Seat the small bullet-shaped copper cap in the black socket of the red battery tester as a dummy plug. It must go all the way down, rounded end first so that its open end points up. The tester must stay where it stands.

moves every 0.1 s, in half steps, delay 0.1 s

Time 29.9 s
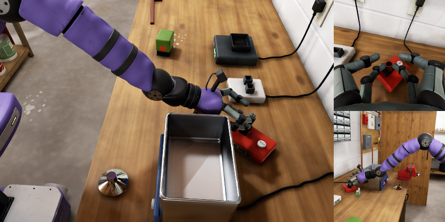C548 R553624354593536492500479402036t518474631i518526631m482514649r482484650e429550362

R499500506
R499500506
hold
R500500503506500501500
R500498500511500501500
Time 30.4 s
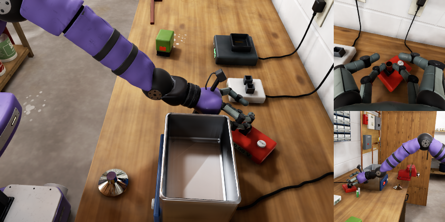C548 R552625355593536492500479402036t518474631i518526631m482514649r482484650e429551363

R499498496513500500500
R499500496514500499500
R501502494514500499500
R499500496513500500500
R499500496513500500500
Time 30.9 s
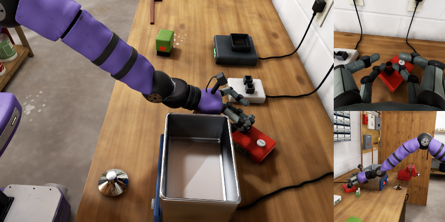C548 R553625355593536496499491400036t518474631i518526631m482514649r482484650e429550357

R499500496512498498500
R499502496512498498500
R500502497510500500500
R500500497
hold
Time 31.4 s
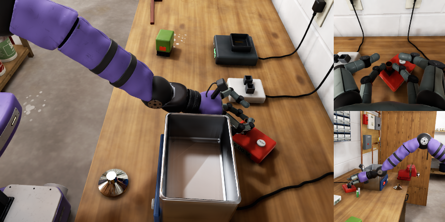C548 R552626354593536500500502400036t518474631i518526631m482514649r482484650e429550350

hold
R500500500501500502500
R500502500500500503500
R500504500
R500504500
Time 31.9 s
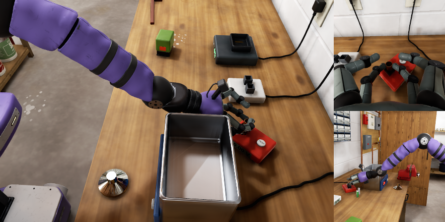C548 R552626354593537500500502400036t518474631i518526631m482514649r482484650e429550350

hold
hold
hold
Rm500507500r500497500
Rr500495500
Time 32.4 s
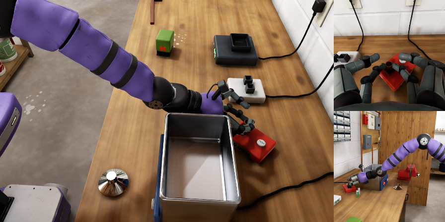C548 R553626354593537500500502400036t518474631i518526631m482514649r482484650e430551350

Rm500506499r500494500
Rm500504499r500497499
Rm500501499r500499498
hold
Rm500500499r500500498
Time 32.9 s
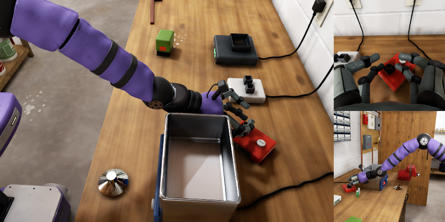C548 R553626354593537500500502400036t518474631i518526631m482521648r482479648e430551350

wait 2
R500486500
R500474503
R504478520
R508492538
R508508532
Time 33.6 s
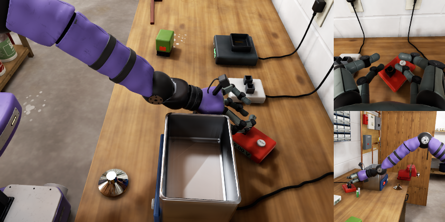C548 R553623355593537500500502400036t518474631i518526631m482521647r482479647e429549351

R503516510
R499514498
R499508498
hold
Rm500500499
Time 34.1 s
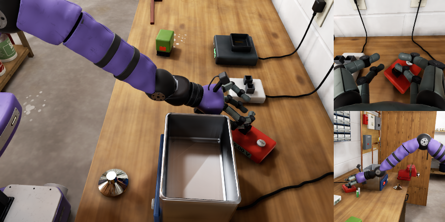C548 R554625359593537500500502400036t518474631i518526631m482521647r482479647e430551354

Rm500501499
Rm500502499
Rm500502500
Rm500502501
Rm500502502
R500500500m500500502
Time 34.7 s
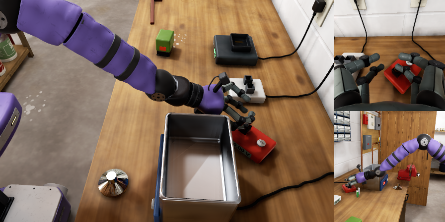C548 R554625359593537500500502400036t518474631i518526631m482521646r482479647e430551354

R500490500
R497476500501500502500
R490450498500500510500
R481434495501500520500m500500499
R469428497501500523500
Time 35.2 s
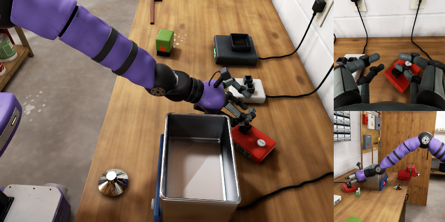C548 R553620359592540500499502400036t518474631i518526631m482522648r482479647e427547354

R461432496501500523500m500500499
R455436498502502522500
R456442497501502520500
R472466500
hold
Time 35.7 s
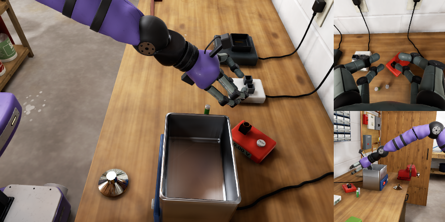C548 R542603358582558500498503400036t518474631i518526631m482521647r482479647e415533358

hold
hold
hold
hold
hold
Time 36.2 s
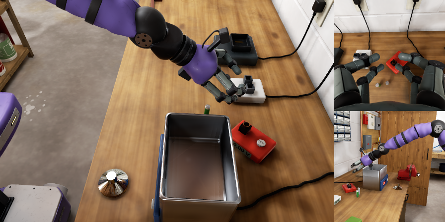C548 R541601358581559500498503400036t518474631i518526631m482521647r482479647e414532359

hold
hold
hold
hold
hold
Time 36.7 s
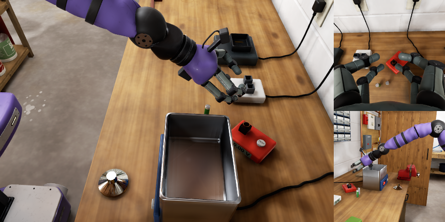C548 R541602358581559500498503400036t518474631i518526631m482521647r482479647e414532359

done
